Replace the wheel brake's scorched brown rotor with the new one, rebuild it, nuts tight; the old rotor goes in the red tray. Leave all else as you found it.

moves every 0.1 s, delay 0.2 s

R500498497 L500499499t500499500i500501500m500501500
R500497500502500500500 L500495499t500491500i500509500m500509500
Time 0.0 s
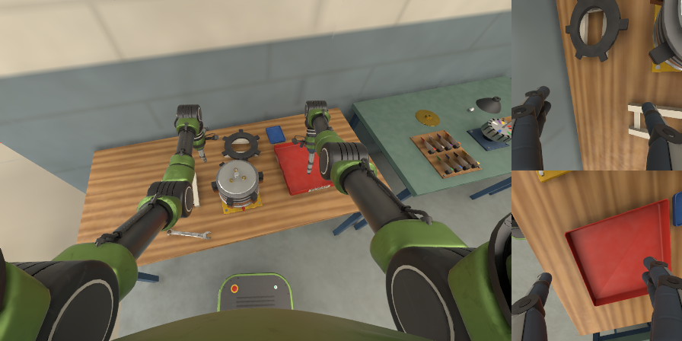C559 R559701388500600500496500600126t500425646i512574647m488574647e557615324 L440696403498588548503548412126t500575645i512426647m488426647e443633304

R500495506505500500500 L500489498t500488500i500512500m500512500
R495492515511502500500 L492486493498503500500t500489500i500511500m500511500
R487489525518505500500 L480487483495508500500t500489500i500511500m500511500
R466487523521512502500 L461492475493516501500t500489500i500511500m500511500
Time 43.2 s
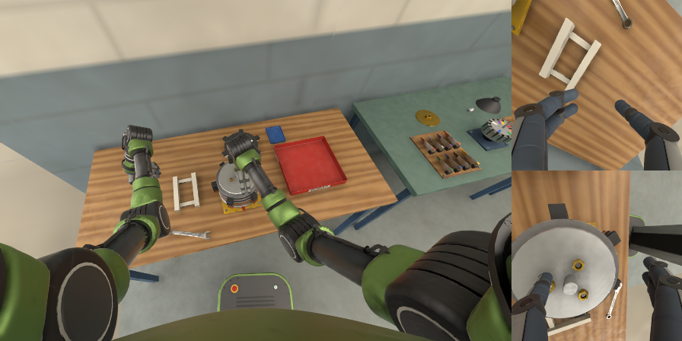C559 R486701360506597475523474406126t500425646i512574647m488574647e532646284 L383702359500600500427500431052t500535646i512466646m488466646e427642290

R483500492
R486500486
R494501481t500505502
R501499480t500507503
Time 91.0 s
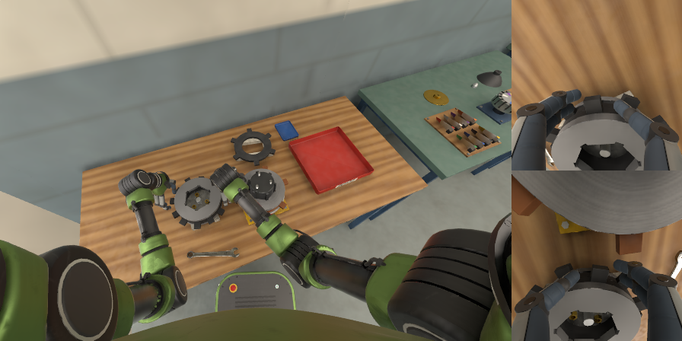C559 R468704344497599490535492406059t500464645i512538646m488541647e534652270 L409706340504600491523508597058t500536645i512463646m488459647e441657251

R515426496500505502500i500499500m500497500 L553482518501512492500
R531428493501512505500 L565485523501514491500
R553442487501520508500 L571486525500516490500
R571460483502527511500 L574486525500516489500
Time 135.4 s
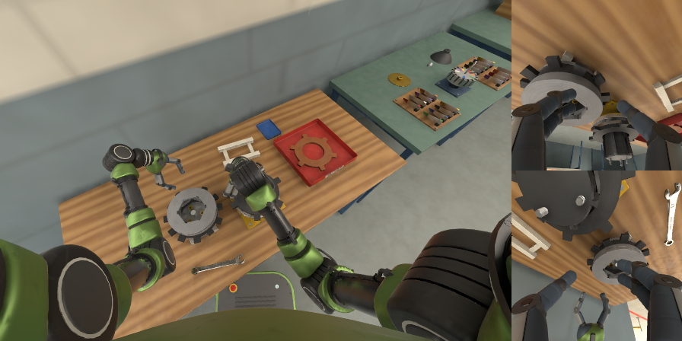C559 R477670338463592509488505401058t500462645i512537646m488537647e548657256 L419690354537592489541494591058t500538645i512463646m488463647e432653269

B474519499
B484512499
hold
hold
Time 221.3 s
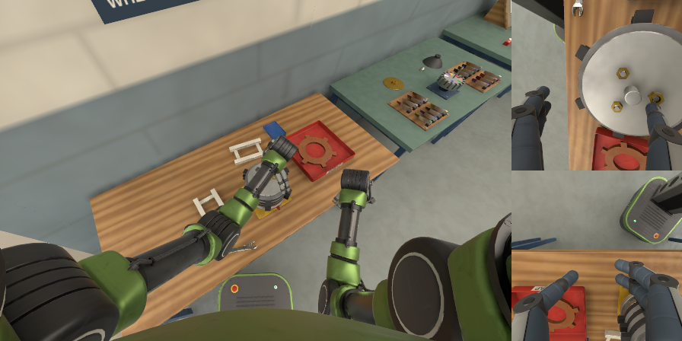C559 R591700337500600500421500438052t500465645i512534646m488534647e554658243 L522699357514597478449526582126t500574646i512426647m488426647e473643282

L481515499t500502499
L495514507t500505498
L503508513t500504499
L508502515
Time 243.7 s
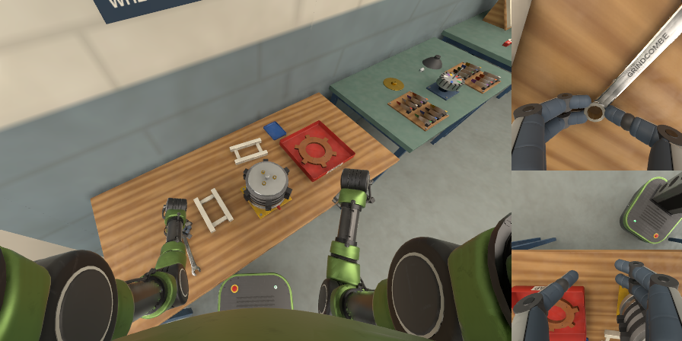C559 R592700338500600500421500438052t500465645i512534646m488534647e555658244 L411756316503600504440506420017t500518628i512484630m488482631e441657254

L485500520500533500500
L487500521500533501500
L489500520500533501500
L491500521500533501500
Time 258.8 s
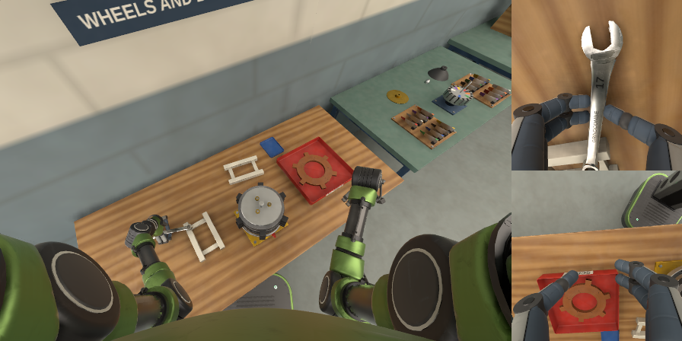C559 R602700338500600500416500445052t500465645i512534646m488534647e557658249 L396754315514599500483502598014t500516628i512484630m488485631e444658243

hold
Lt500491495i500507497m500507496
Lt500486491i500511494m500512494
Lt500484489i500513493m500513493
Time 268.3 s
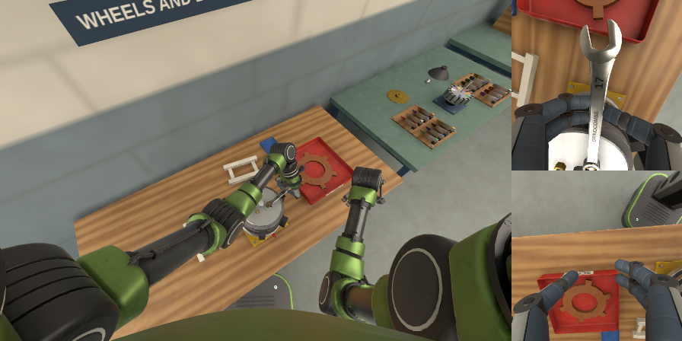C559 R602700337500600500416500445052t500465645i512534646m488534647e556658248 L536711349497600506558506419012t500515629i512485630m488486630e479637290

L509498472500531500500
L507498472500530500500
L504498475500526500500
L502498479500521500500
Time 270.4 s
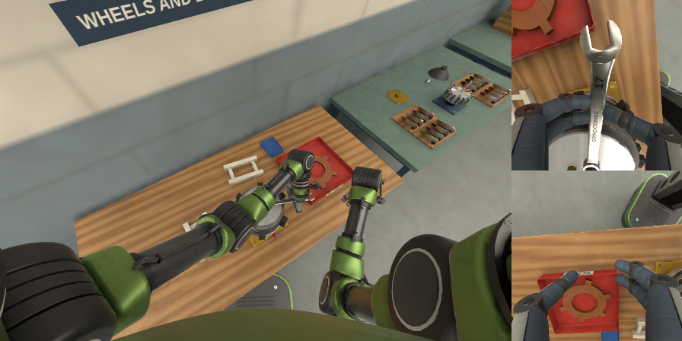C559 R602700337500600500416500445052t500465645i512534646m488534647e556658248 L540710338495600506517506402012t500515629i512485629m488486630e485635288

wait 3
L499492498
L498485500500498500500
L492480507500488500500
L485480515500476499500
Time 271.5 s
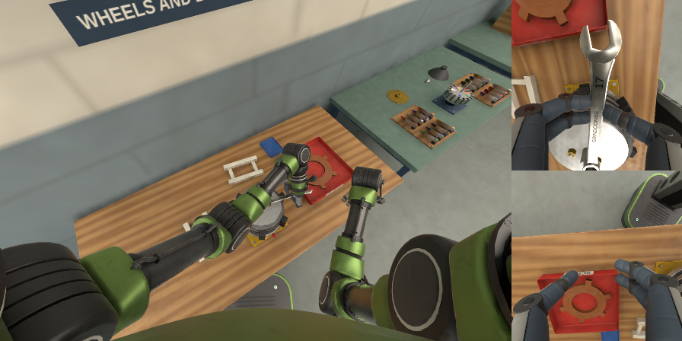C559 R602700337500600500416500445052t500465645i512534646m488534647e556658248 L536704343495600504541506409012t500515629i512485629m488486630e479638288

L476493526501459497500
L476495526501460498500
L478502524502463498500
L480511521502468499500
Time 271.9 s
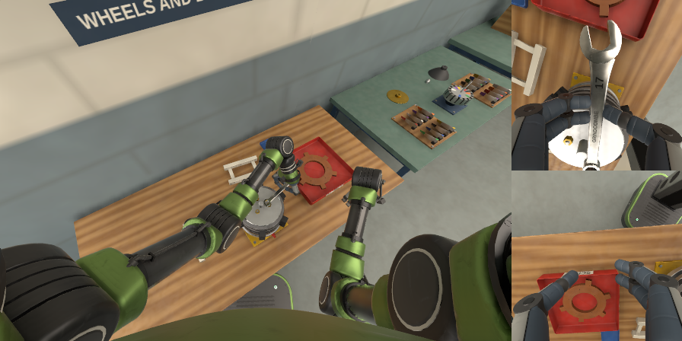C559 R602700337500600500416500445052t500465645i512534646m488534647e556658248 L528702353496600502580504440012t500515629i512485629m488486630e472641287

L486518513501478499500
L492519507
L496515501
hold
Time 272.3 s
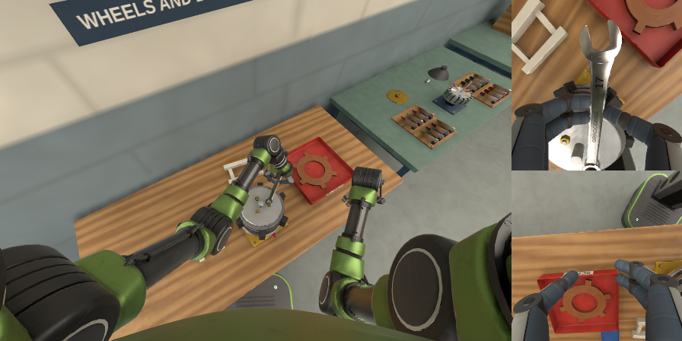C559 R602700337500600500416500445052t500465645i512534646m488534647e556658248 L523706358497600502594504465012t500515629i512485629m488486630e469643287

L499502499t500485490m500513492
L499500499501500500500
hold
hold
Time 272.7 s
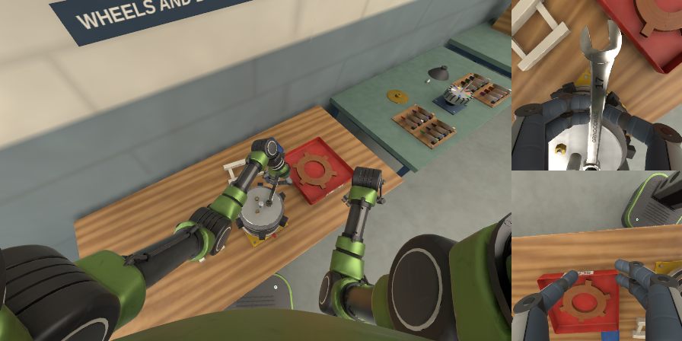C559 R602700337500600500416500445052t500465645i512534646m488534647e556658248 L523708358497600502594504466012t500515629i512485629m488486630e468643287

hold
L500501498
L500504498
L500505498
L500505498
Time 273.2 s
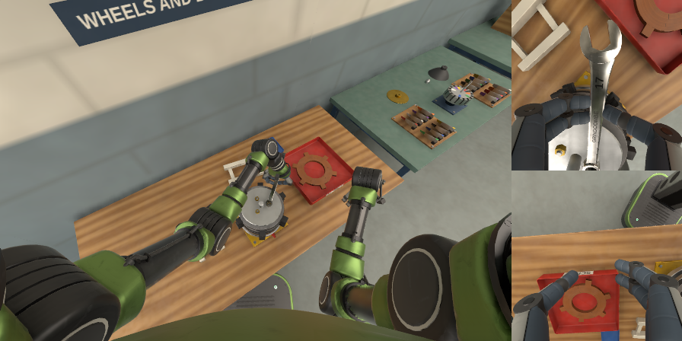C559 R602700337500600500416500445052t500465645i512534646m488534647e556658248 L523709358497600503594504466012t500515629i512485629m488486630e468643286

L500504499
L499504498
L499503499
hold
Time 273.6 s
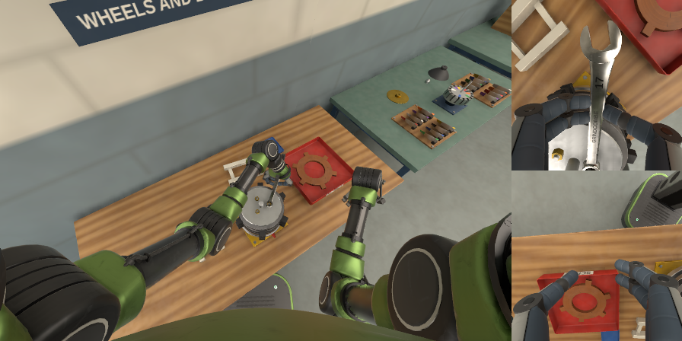C559 R602700337500600500416500445052t500465645i512534646m488534647e556658248 L523711358497600503594504466012t500515629i512485629m488486630e469643287

hold
hold
L503499497500504499500
L507499495500509499500
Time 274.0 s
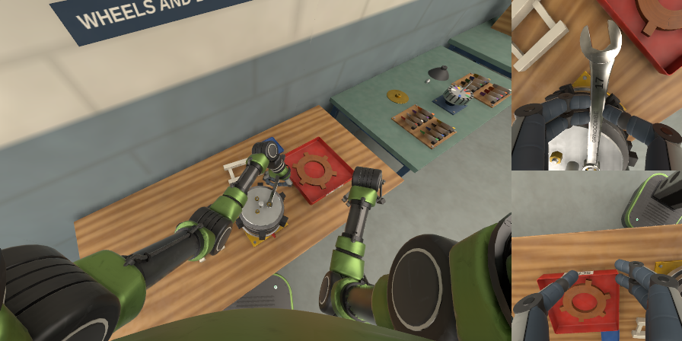C559 R602700337500600500416500445052t500465645i512534646m488534647e556658248 L523712358497600503594504466012t500515629i512485629m488486630e469643287

L512498493500515500500
L515498491500519500500
L515498490500518500500
L513498490500515500500
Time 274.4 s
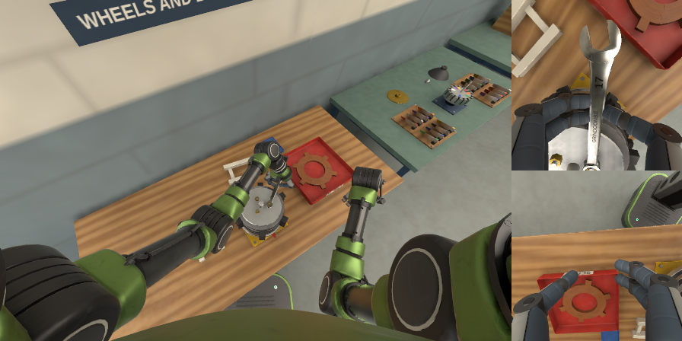C559 R602700337500600500416500445052t500465645i512534646m488534647e556658248 L526712357497600503589504455012t500514629i512485630m488486630e471641288

L509498492500510500500
hold
hold
hold
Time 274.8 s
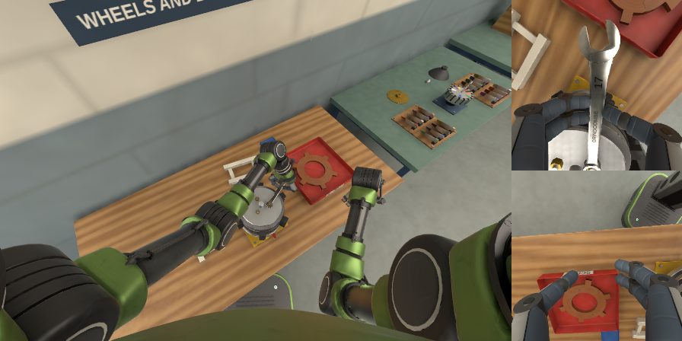C559 R602700337500600500416500445052t500465645i512534646m488534647e556658248 L530712355498600504582504443012t500514629i512485630m488486630e473640289

hold
L497498501500496500500
L494497503500492500500
L494496503499492500500
L495495502498494501500
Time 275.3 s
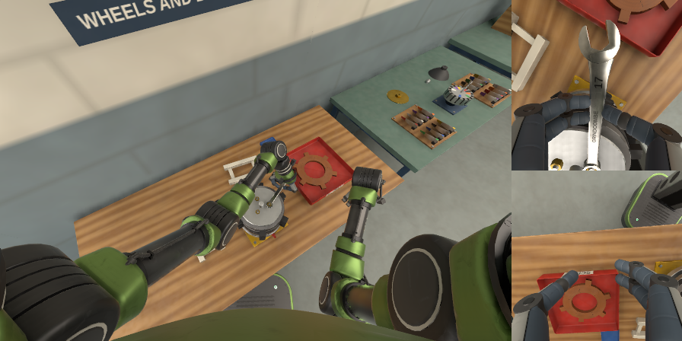C559 R602700337500600500416500445052t500465645i512534646m488534647e556658248 L530712355498600503583504444012t500514629i512485630m488486630e473640289

hold
L498496500498499502500
L499497500498500501500
L499497499498500501500
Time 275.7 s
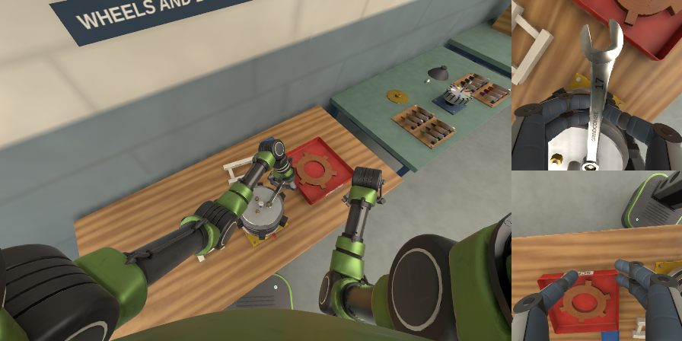C559 R602700337500600500416500445052t500465645i512534646m488534647e556658248 L528711356496600501586504449012t500514629i512485629m488486630e473639290

hold
L499497498
hold
hold
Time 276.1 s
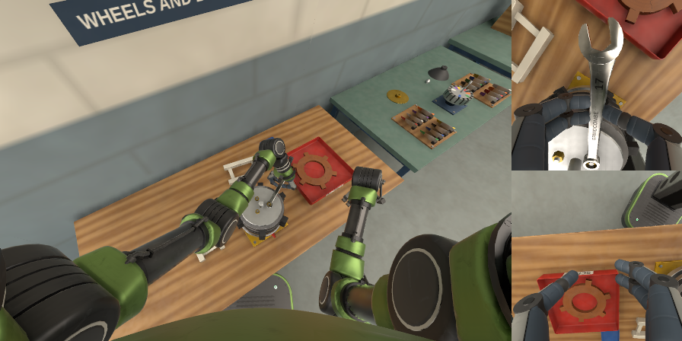C559 R602700337500600500416500445052t500465645i512534646m488534647e556658248 L528710356496600500586504449012t500514629i512485629m488486630e473639291

hold
L498492498
L497484499500499500500
L490473500500493500500
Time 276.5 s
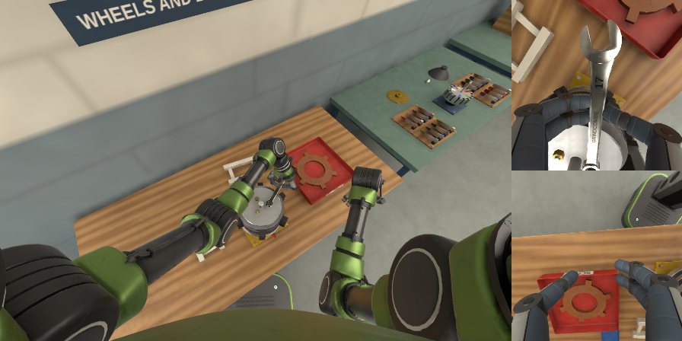C559 R602700337500600500416500445052t500465645i512534646m488534647e556658248 L528710356495600499586504449012t500514629i512485629m488486630e473639291

L480468501500485500500
L467473503501475500500
L457483504501467500500
L451492505501462500500
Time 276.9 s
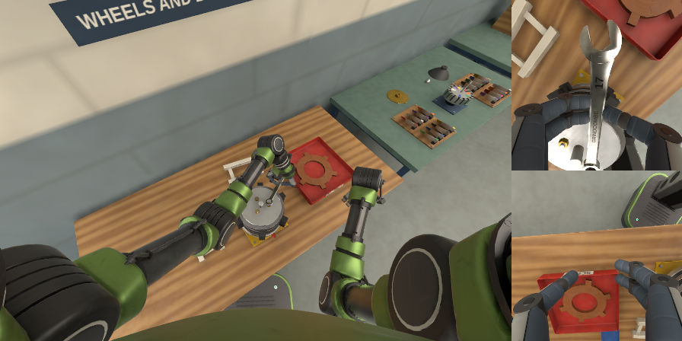C559 R602700337500600500416499445052t500465645i512534646m488534647e556658248 L523702357496600499592504461012t500514629i512485629m488486630e469642287

L448497505502460500500
L448499506502460500500
L448500505502460500500
L449500505502459500500
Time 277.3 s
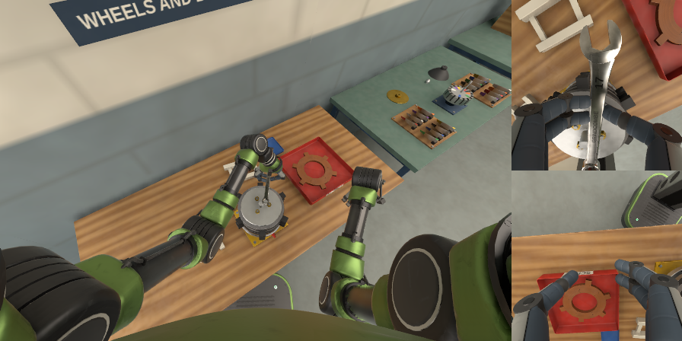C559 R602700337500600500416500445052t500465645i512534646m488534647e556658248 L510700358496600499600504496012t500514629i512485629m488486630e460649279

L449502505502460501500
L454509505502463501500
L460517504502469501500
L473522503501479501500
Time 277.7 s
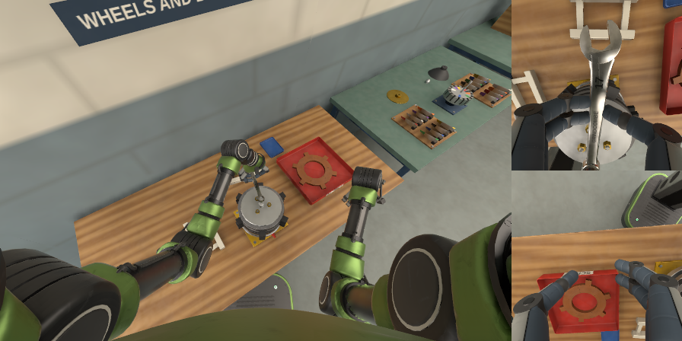C559 R602700337500600500416500445052t500465645i512534646m488534647e556658248 L494700360497600499592504540012t500514629i512485629m488486630e454653271

L485522501m500513493
L494515500
L498508499501499500500
hold
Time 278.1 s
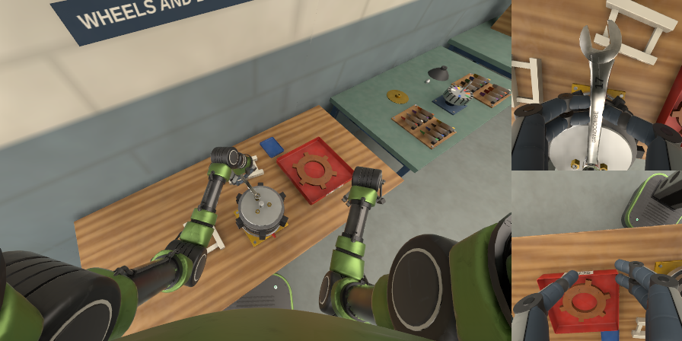C559 R602700338500600500416500445052t500465645i512534646m488534647e557658248 L486707362496600499580504560012t500514629i512485629m488486630e452654268

hold
hold
hold
L500499499
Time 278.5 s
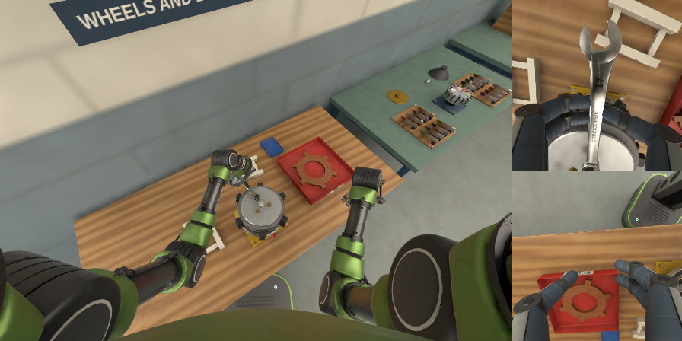C559 R602700338500600500416500445052t500465645i512534646m488534647e557658248 L485709362496600499580503560012t500514629i512485629m488486630e452654267

L501499499
hold
L501499499
hold
hold
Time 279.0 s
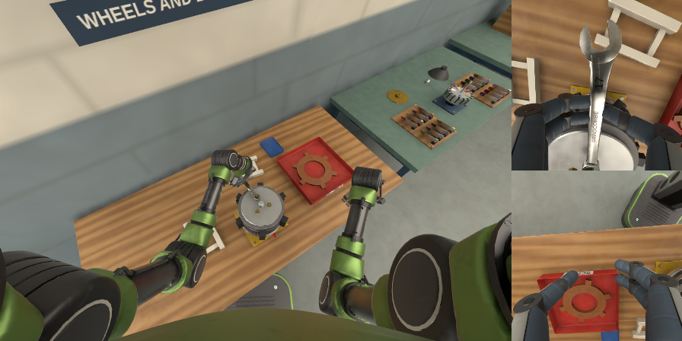C559 R602700337500600500416500445052t500465645i512534646m488534647e556658248 L486709362496600499580503560012t500514629i512485629m488486630e452654267

hold
L499501498
L499503498499500501500
L499505498
L499505498
L499505499
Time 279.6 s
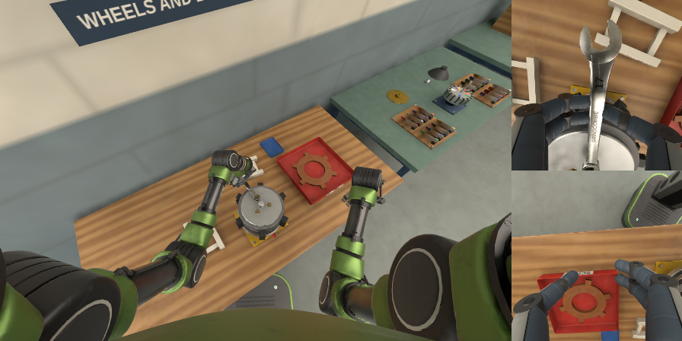C559 R602700338500600500416500445052t500465645i512534646m488534647e557658248 L486710361496600499580504560012t500514629i512485629m488486630e452654268

L500504499
hold
L500500499
hold
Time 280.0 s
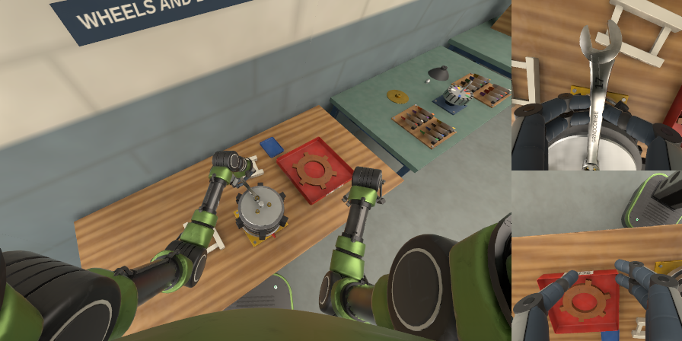C559 R602700337500600500416500445052t500465645i512534646m488534647e557658248 L486711361495600498580505560012t500514629i512485629m488486630e452654268

hold
L504499502500506499500
L509499505500512499500
L516499508500520500500
L521499510500526500500
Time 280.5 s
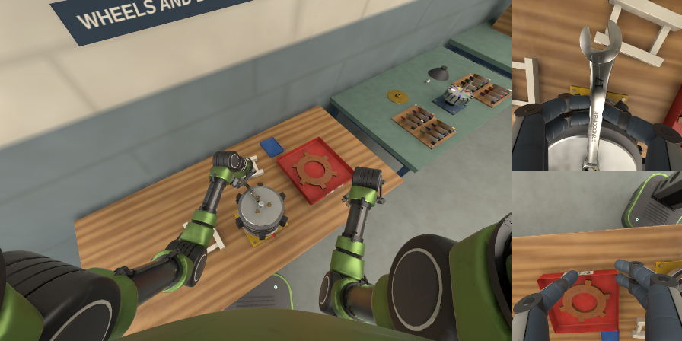C559 R602700338500600500416500445052t500465645i512534646m488534647e557658248 L487712362496600499584504554012t500514629i512485629m488486630e453653269

L525499509500530500500
L527498508500531500500
L528498506500531500500
L528498503500531499500
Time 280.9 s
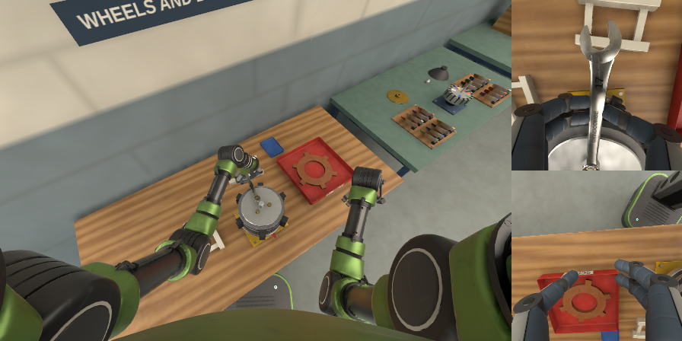C559 R602700337500600500416500445052t500465645i512534646m488534647e557658248 L494712365495600500596505529012t500514629i512485629m488486630e456650277

L529498500500532499500
L529498498500532499500
L529498495500532500500
L529498493500532500500
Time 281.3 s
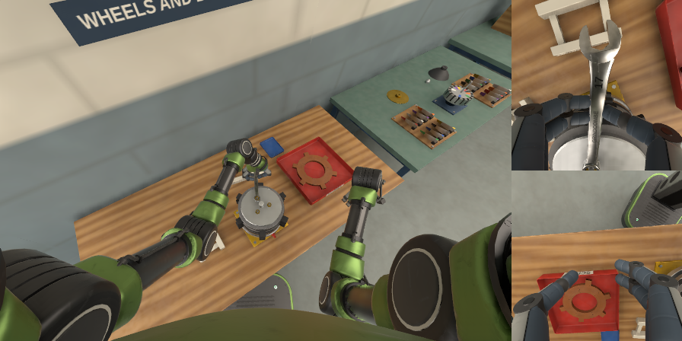C559 R602700337500600500416500445052t500465645i512534646m488534647e557658248 L504712366496600502599505491012t500514629i512485630m488486630e460646284

L528498490500532500500
L528498488500531500500
L527498485500531500500
L526498483500531500500
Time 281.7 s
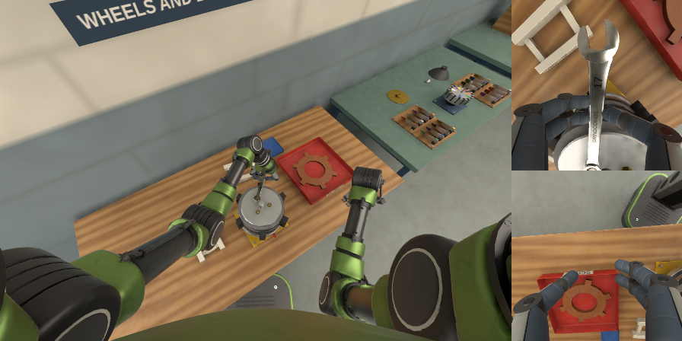C559 R602700337500600500416500445052t500465645i512534646m488534647e557658247 L513712364496600503591505458012t500514628i512485630m488486630e465642290

L522498483500527500500
L517498485500522500500
L511498488500514500500
hold
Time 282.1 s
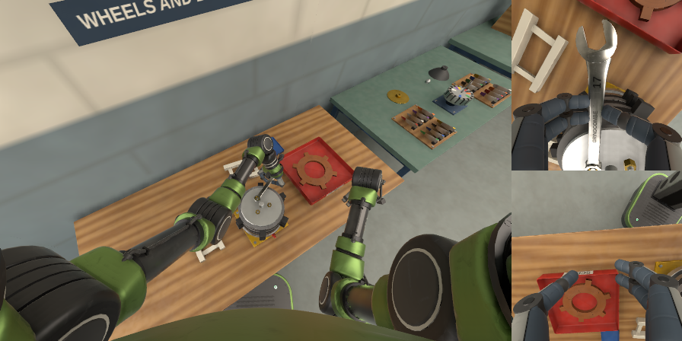C559 R602700337500600500416500445052t500465645i512534646m488534647e557658247 L518712360497600504577505436012t500513628i512484630m488485630e470639292

hold
hold
hold
L497498500500493500500
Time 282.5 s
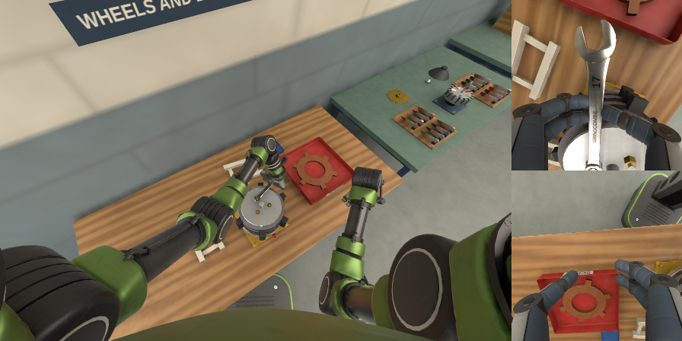C559 R602700337500600500416500445052t500465645i512534646m488534647e557658247 L520712359498600504572505431012t500513628i512484630m488485630e471638292

L493498504499487500500i500515492
L493497505499487501500
L495496504498492502500
L496496502498496502500
L497496501498499502500
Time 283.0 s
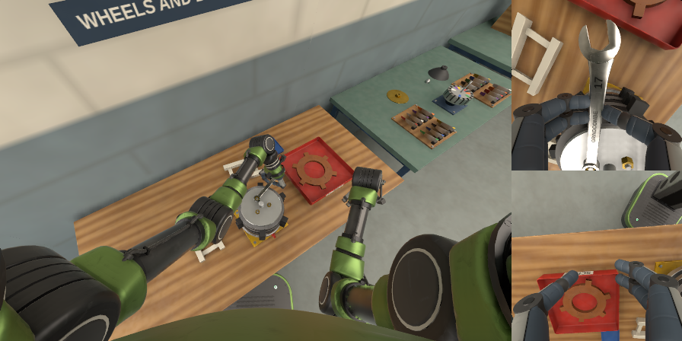C559 R602700337500600500416500446052t500465645i512534646m488534647e556658248 L518711361497600503579504439012t500514628i512485629m488485630e469639293

hold
L498497499499500501500
L499497498499500501500
hold
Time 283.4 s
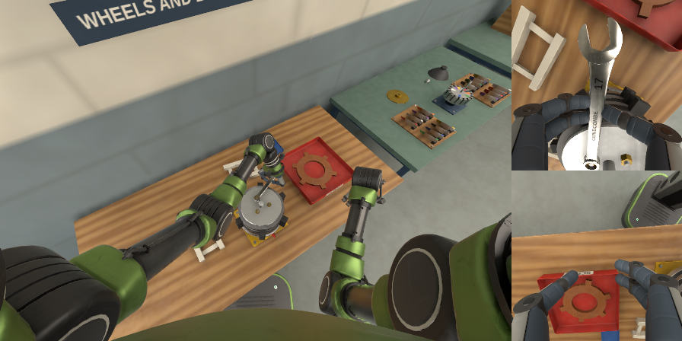C559 R602700337500600500416500445052t500465645i512534646m488534647e556658248 L517711361495600501580504440012t500514628i512485629m488486630e470638294

hold
hold
hold
hold
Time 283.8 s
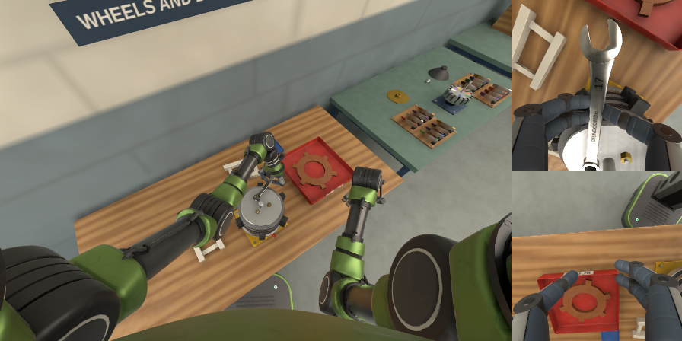C559 R602700337500600500416500445052t500465645i512534646m488534647e556658248 L517710361494600500580504440012t500514628i512485629m488485630e470637295

hold
L498498498
hold
hold
hold
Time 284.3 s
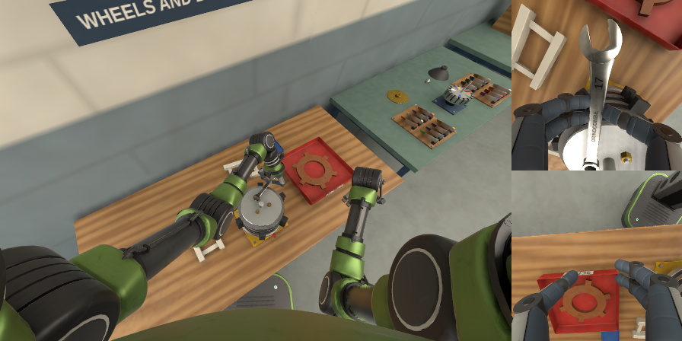C559 R602700337500600500416500445052t500465645i512534646m488534647e556658248 L517710361494600500580504440012t500514628i512485629m488485630e470637294

L498493499
L497485498500499500500
L490473495500496500500
L481465489500492500500
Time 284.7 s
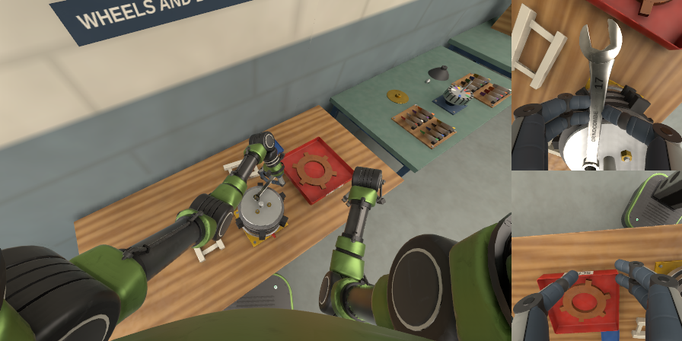C559 R602700337500600500416500445052t500465645i512534646m488534647e556658248 L517709361494600500580504440012t500514628i512485629m488485630e470638294

L464469480500484500500
L450478472500478500500
L439488467500473500500
L435492465500471500500
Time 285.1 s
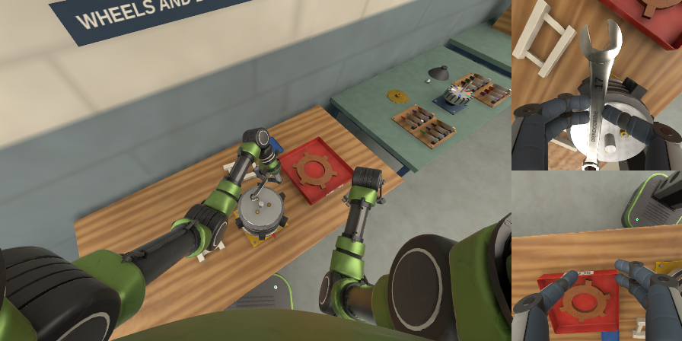C559 R602700337500600500416499445052t500465645i512534646m488534647e556658248 L508699357495600499588504452012t500514628i512485629m488485630e463645285

L434495464500470500500
L435495464500470501500
L435496464500470501500
L435496464500470501500
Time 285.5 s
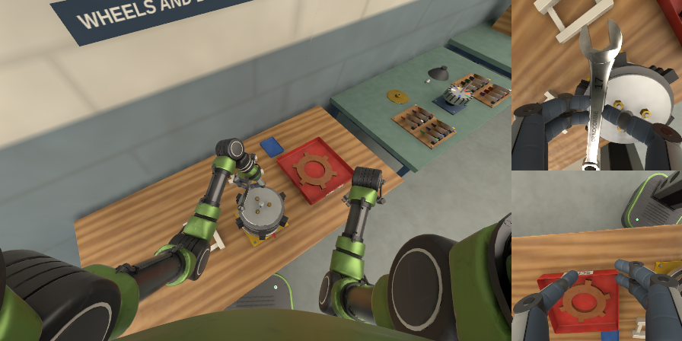C559 R602700337500600500416500445052t500465645i512534646m488534647e557658248 L488698346495600498598504482012t500514628i512485629m488485630e452654267

L435496464500470501500
L435496464500470501500
L435496464501470501500
L434496464500470501500
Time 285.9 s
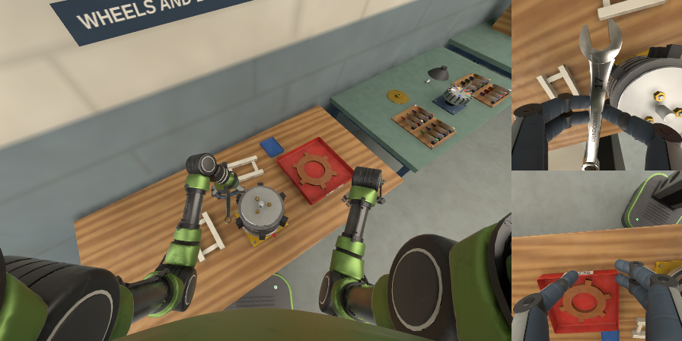C559 R602700338500600500416500445052t500465645i512534646m488534647e557658248 L467696335496600497599504515012t500514628i512485629m488485630e446658250

L435496464500470501500
L435496464500470501500
L435496465500470501500
L435496465500470501500
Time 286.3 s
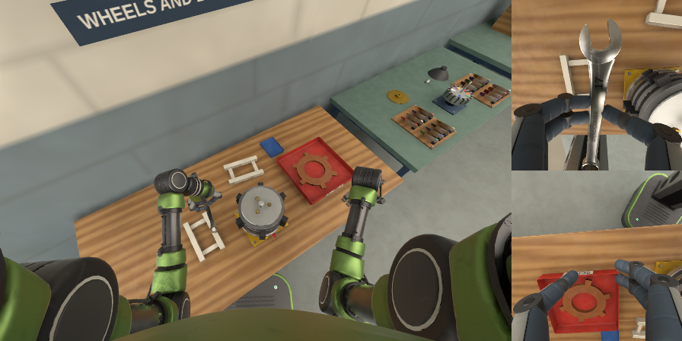C559 R602700338500600500416500445052t500465645i512534646m488534647e557658249 L444695323497600496586504550012t500514628i512485629m488485630e446658235

L434496465500470501500
L434496464500470502500
L434496464500470502500
L434496465500470502500
